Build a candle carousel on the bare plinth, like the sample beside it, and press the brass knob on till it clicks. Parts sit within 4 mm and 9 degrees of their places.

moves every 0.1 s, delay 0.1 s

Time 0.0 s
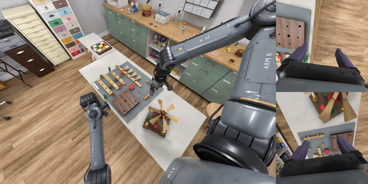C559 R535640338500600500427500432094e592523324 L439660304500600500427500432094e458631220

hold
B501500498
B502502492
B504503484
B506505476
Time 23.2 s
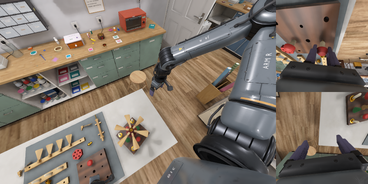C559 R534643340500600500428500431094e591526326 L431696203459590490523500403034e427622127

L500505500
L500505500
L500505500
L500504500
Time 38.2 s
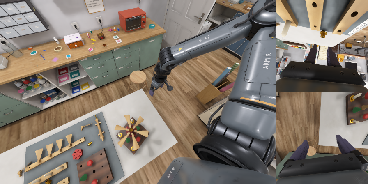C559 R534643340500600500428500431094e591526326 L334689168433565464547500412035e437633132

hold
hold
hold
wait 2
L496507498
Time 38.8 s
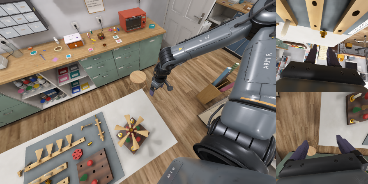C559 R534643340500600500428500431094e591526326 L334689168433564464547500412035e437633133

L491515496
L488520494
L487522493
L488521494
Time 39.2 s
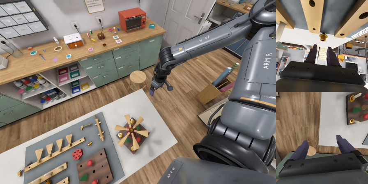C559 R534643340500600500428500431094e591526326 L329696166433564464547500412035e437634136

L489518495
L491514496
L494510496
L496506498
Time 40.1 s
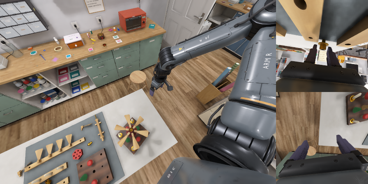C559 R534643340500600500428500431094e591526326 L324705163433564464547500412035e434636143

hold
hold
hold
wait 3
L500490500
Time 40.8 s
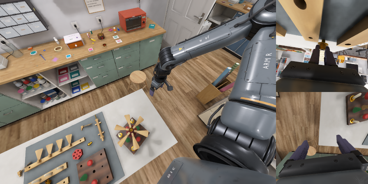C559 R534643340500600500428500431094e591526326 L324705163433564464547500412020e434636143

L502480500
L510475503500504500500
L521475507500508500500
L536481511500510500500e522491464
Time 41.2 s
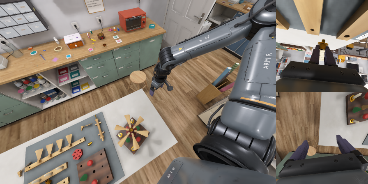C559 R534643340500600500428500431094e591526326 L326697164432564466545500411020e436635138

L545486514500512500500e524488462
L549490516500513500500e523486464
L550493516500512500500e518484468
L549495516500511500500e512481472
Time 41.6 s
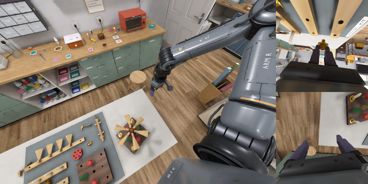C559 R534643340500600500428500431094e591526326 L344691170427565478529500404020e447631122

L550495516500511500500
L550496516500511500500
L551498516500510500500
L550498516500510501500
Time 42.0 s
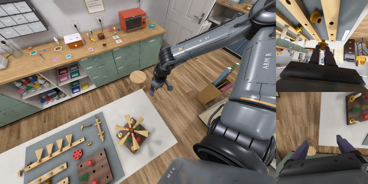C559 R534643340500600500428500431094e591526326 L364688176424565490514500401020e450622111

L551498516500511501500
L551499516500511500500e509501497
L551500516500511500500e515505499
L551499517500512500500e520506498
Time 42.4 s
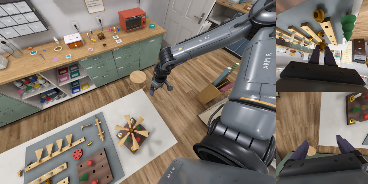C559 R534643340500600500428500431094e591526326 L387687183423564502497500400020e452620108

L550500517500513500500e521504497
L543505514500512500500e517502497
L533509511500510500500
L518514506500506500500
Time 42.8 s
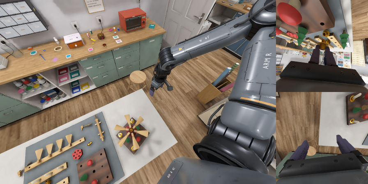C559 R534643340500600500428500431094e591526326 L411688191426564518477500403020e460622107

L506516502
L500512501
L499507500
L499503500500501500500
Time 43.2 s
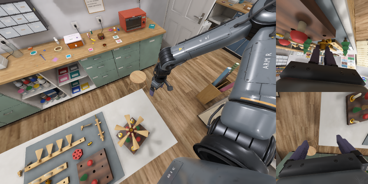C559 R534643340500600500428500431094e591526326 L416694192427564522472500404020e463623108

hold
hold
hold
hold
hold
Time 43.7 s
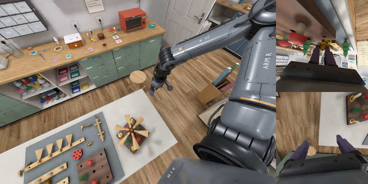C559 R534643340500600500428500431094e591526326 L416695192427564522471500404020e462623108

hold
L500501499
L500503499
L500505499
L500506500
L500506500
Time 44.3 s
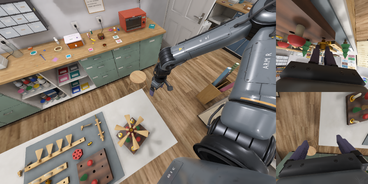C559 R534643340500600500428500431094e591526326 L416696192427564522471500404020e462623108

L500505500
L500505500
L501506500
L501506500
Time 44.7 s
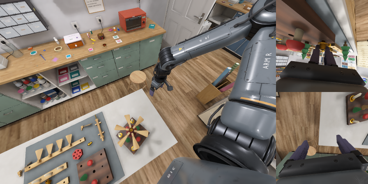C559 R534643340500600500428500431094e591526326 L416699192427564522471500404020e463624108

L500505500
L500505500
hold
hold
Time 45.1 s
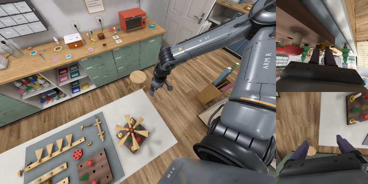C559 R534643340500600500428500431094e591526326 L416701192427564522471500404020e463625109

L501501500500500500510
L501501500500500500508
hold
hold
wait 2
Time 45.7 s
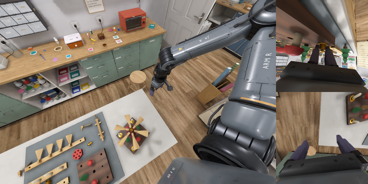C559 R534643340500600500428500431094e591526326 L416701192427564522471500404030e463625109

L500499500
L504493498
L510484496
L514474495
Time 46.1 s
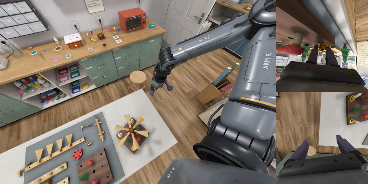C559 R534643340500600500428500431094e591526326 L417700192427564522471500404028e464624108

L514469495499502499507e498486489
L497478500496507495500
L475491505494511493500
L462497507493513492500
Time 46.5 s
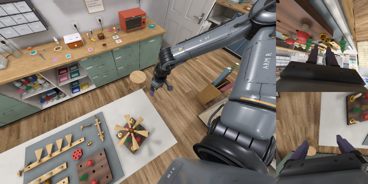C559 R534643340500600500428500431094e591526326 L421689190430567524466499406028e460617104

L462499507494512492500
L462499507494511493500
L462500507494511493500e435438524
L461501506494510493500e449447526
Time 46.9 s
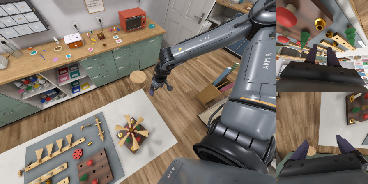C559 R534643340500600500428500431094e591526326 L406688193441576529451495413035e429595106

L456501505494511492500
L453501506493512491500
L450501506492512491500
L450501506492512490500
